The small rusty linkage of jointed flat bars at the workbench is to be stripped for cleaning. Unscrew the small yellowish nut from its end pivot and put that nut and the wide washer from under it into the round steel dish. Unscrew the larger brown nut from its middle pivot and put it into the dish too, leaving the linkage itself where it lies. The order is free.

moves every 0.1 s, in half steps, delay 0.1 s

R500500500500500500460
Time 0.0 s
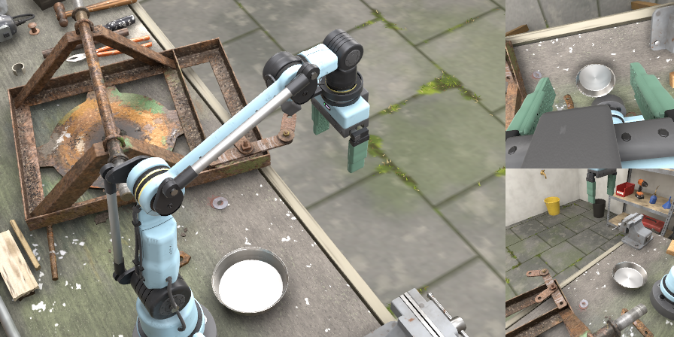C550 R521747467500600500551500414094

R497504510500508500460
R491512526500518500460
R481524553500526500500
R473534581500532500466
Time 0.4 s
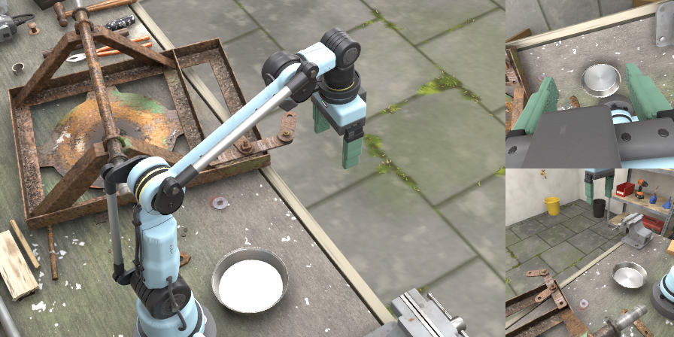C550 R519749470500600500544500410077

R466542600500536500500
R464548610500540500500
R464548612500542500500
R461550614502546500500
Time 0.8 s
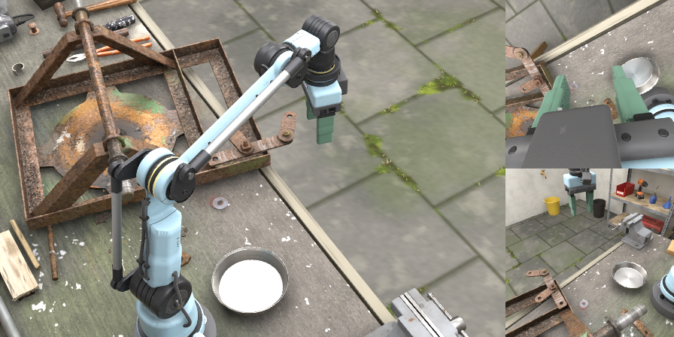C550 R513757490500600499520499402052

R462552612502546500500
R464554610502548500500
R466560606502548500500
R466566602502546500500
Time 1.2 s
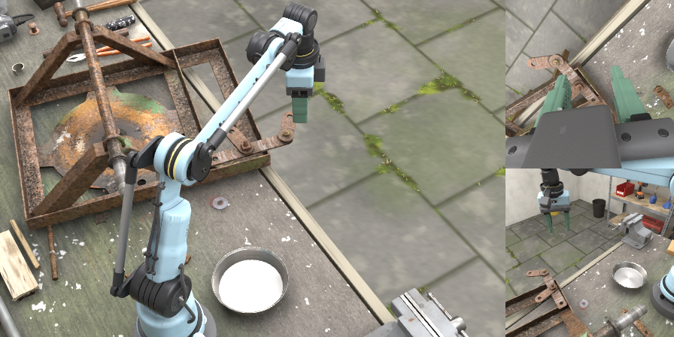C550 R505768513500600499487499401050

R469578592502544500500
R471590583500544500500
R481594559500542500500
R488590537502540500500
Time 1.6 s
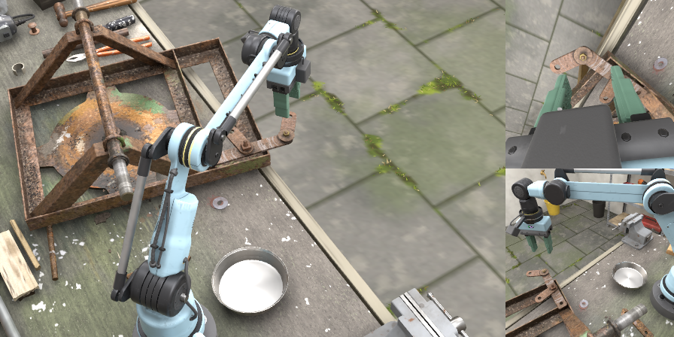C550 R499785531500600499458499409050

R495572516502534500500
R498550506500530500500
R500528500500522500500
hold
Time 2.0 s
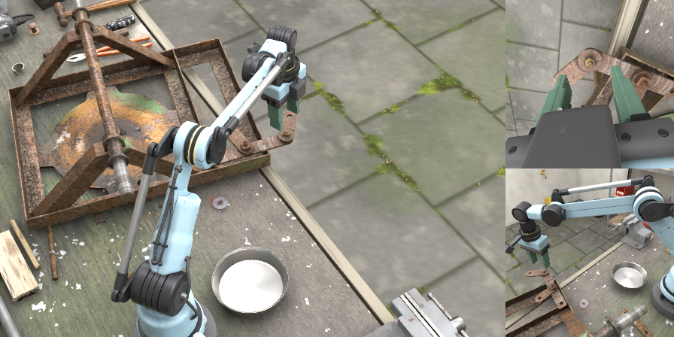C550 R498798534500600500438500422050

hold
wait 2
R500502500500500500471
R502516500
R502530498
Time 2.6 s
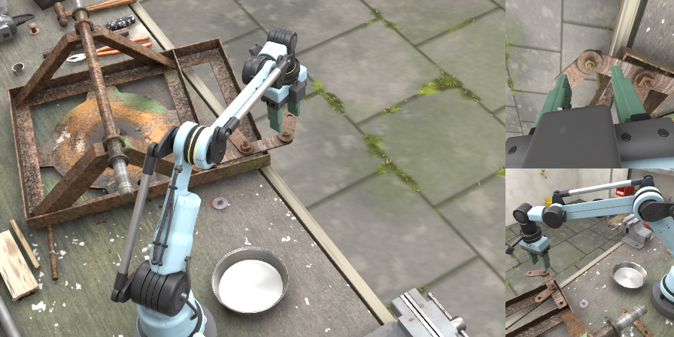C550 R498799534500600500436500424050

R502540498
R502542498
R502534500
R500522500
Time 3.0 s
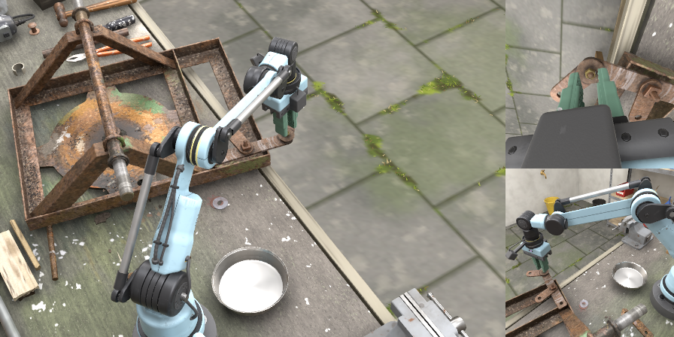C550 R498806534500600500436500424021

R500510500
hold
hold
R500500500500500500479
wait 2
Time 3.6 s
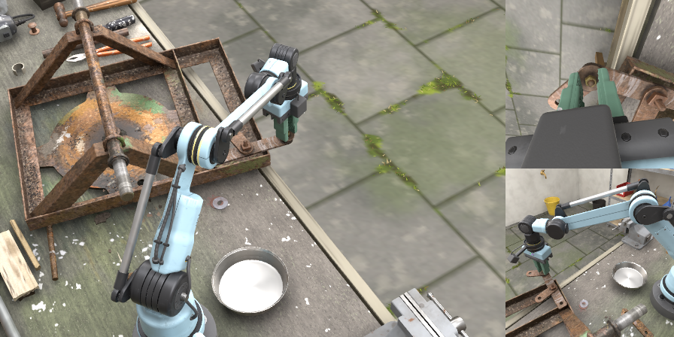C550 R498809534500600500436500424021

hold
hold
hold
R500500500500492500500
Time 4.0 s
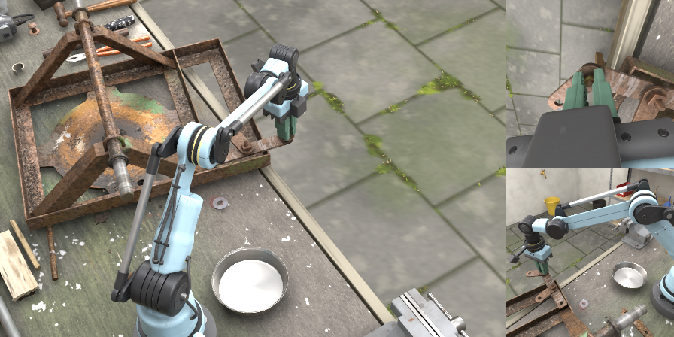C550 R498809534500600500436500423012

R500500500500452500500
R500500500500408500500
R500500500500382500500
R500500500500378500500
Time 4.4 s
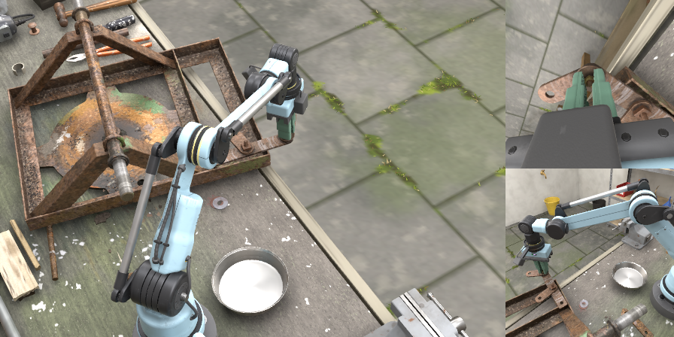C550 R498809534500600500472500404012

R500500500498376500500
R500500498498376500500
R500500498500374500500
R500500498500376500500
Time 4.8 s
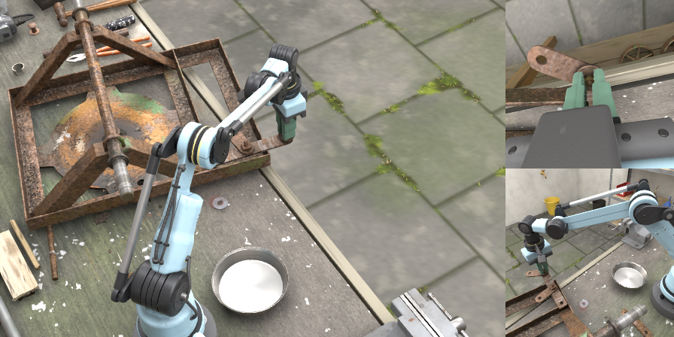C550 R498809534500600500554500416012

R500500500498376500500
R500500500498376500500
R500500500500374500500
R500500500500374500500
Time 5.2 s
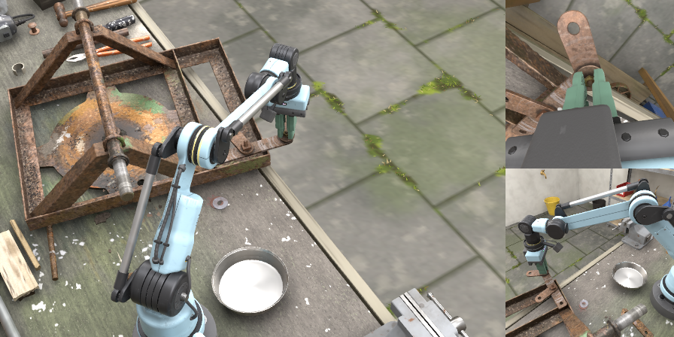C550 R498809534500600500599500487012

R500500500500376500500
R500500500500376500500
R502500500500376500500
R502500500500374500500
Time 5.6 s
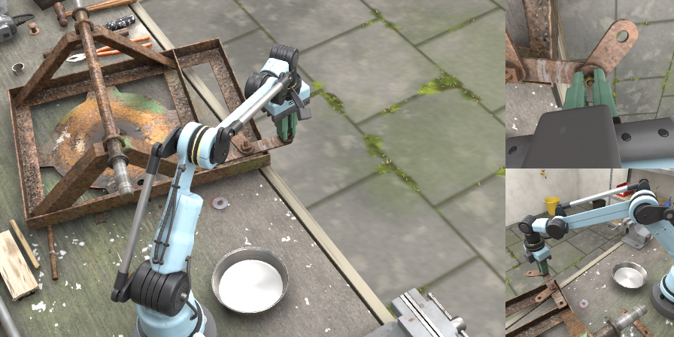C550 R498809534500600500574500567012

R502500500500374498500
R502500500500376498500
R500500500500376500500
R500500500500376500500
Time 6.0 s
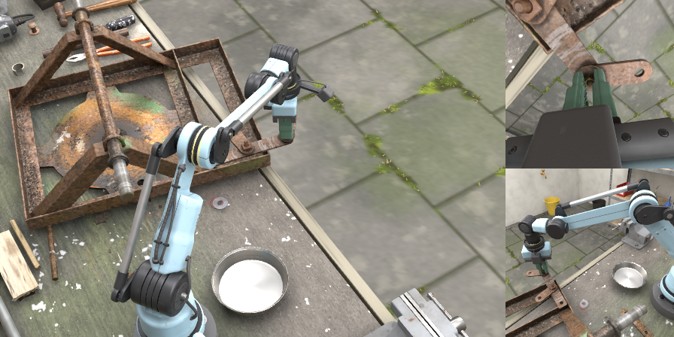C550 R498809534500600500497500600012

R500500500500376500500
R500500500500384500500
R500500502500424500500
R500500502500468500500
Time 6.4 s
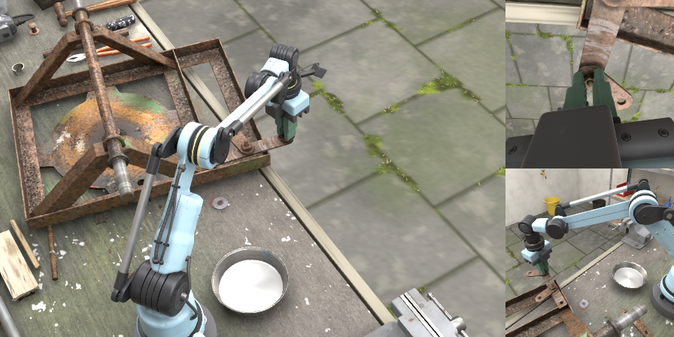C550 R498809534500600500425500566012

hold
hold
R500500500500500500510
R500500500500500500509
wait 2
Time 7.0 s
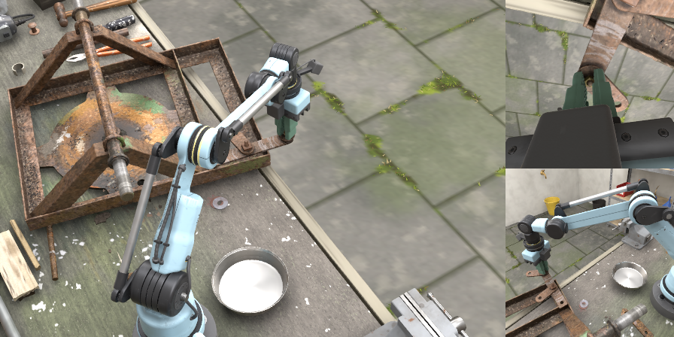C550 R498809534500600500421500561012

hold
hold
R500500500500508500500
R500500500500548500500
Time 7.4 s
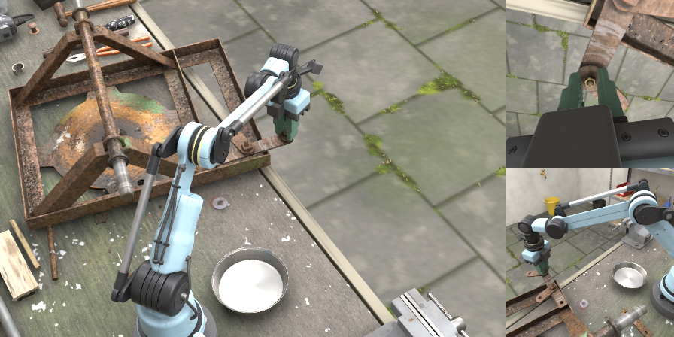C550 R498809534500600500421500561021

R500500500500594500500
R500500500500618500500
R500500500500624500500
R500500500500626500500
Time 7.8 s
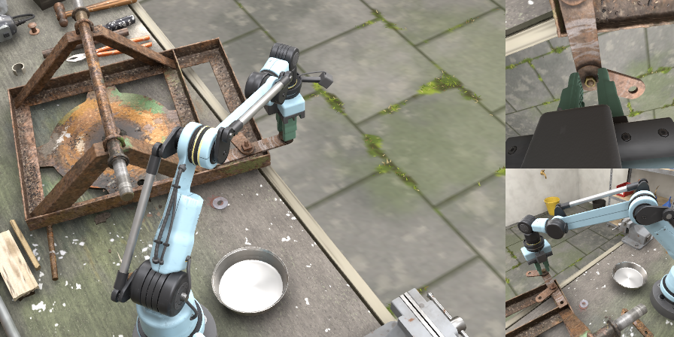C550 R498809534500600500473500596021

R500500500500626498500
R500500500500626498500
R500500500500626500500
R500500500500624500500
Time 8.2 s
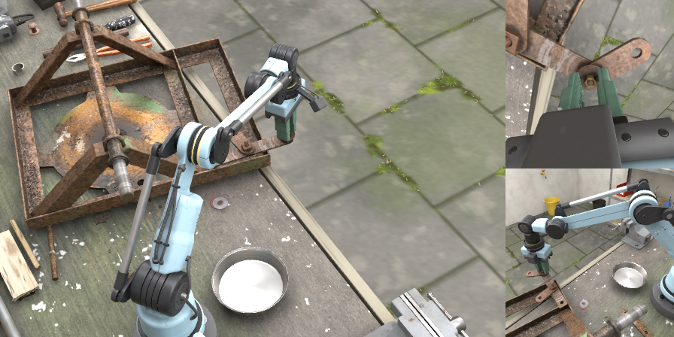C550 R498809534500600500556500583021

R500500500500626500500
R500500500500626500500
R500500500500626500500
R500500500500624500500
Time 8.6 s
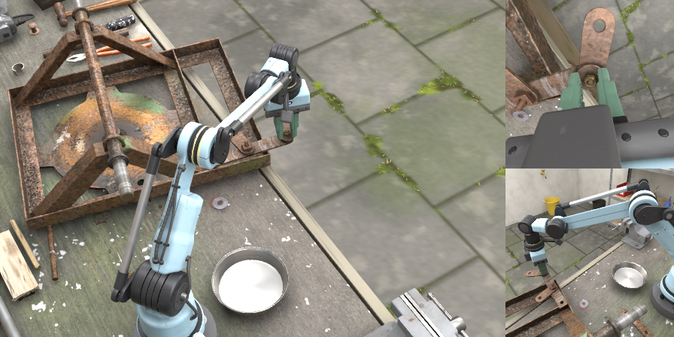C550 R498809534500600500600500510021

R500500500500626500500
R500500500500626500500
R500500500500626500500
R500500500500624500500
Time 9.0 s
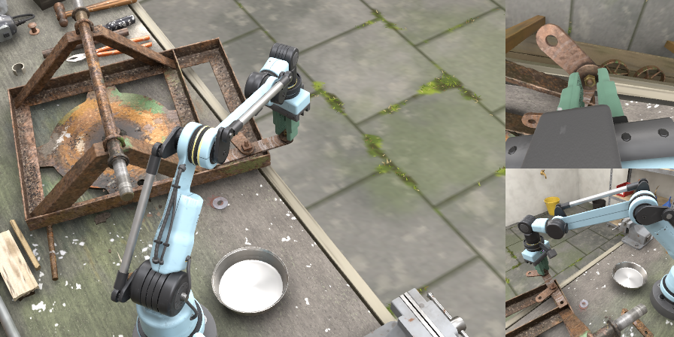C550 R498809534500600500572500430021

R500500500500626500500
R500500500500626500500
R500500500500626500500
R500500500500626500500
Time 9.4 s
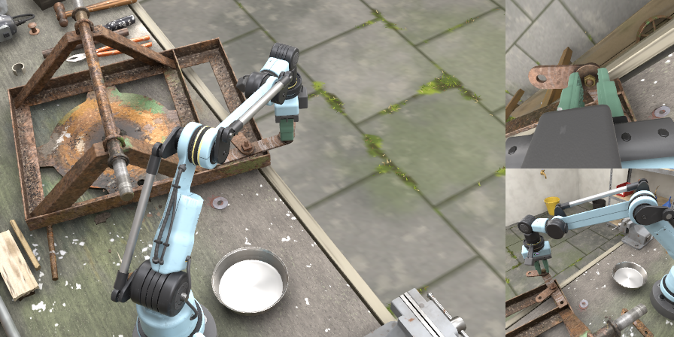C550 R498809534500600500493500400021

R500500500500626498500
R500500500500626498500
R500500500500618500500
R500500500500576500500
